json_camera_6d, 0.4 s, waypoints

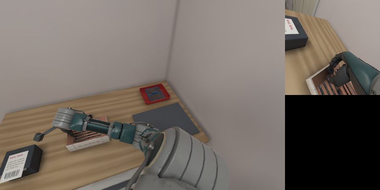R -379 190 683, 2 72 70, -73 -47 50, 33, tips 15 23 124, 24 71 125, 6 72 125, -10 41 62, -22 40 55. Base. Head -64 44. Camera 693, 0 -72 -69
{"arm": {"position": [-0.379, 0.190, 0.683], "rotation": [-0.682, 0.519, -0.515, -0.731, -0.466, 0.498], "gripper": 0.033, "thumb": [0.015, 0.023, 0.124], "index": [0.024, 0.071, 0.125], "middle": [0.006, 0.072, 0.125], "ring": [-0.010, 0.041, 0.062], "little": [-0.022, 0.040, 0.055]}, "base": [0.000, 0.000, 0.000], "head": [-1.125, 0.764]}

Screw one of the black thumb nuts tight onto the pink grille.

{"arm": {"position": [-0.379, 0.188, 0.684], "rotation": [0.141, 0.689, -0.711, -0.990, 0.107, -0.092], "gripper": 0.034, "thumb": [0.014, 0.023, 0.124], "index": [0.024, 0.072, 0.125], "middle": [0.006, 0.072, 0.125], "ring": [-0.010, 0.040, 0.066], "little": [-0.022, 0.040, 0.058]}, "base": [0.000, 0.000, 0.000], "head": [-1.124, 0.764]}
